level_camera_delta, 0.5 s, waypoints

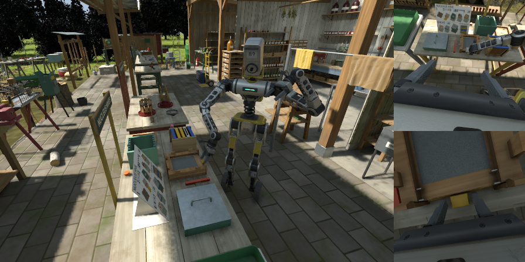R 39 857 1190, -42 90 -11, -24 1 97, 58. L 465 373 1179, -74 64 -21, -17 13 98, 110. Base. Camera 901, -1 46 89, 100 1 0

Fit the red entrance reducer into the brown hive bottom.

R506356501500500500500 L500500500 B500500500
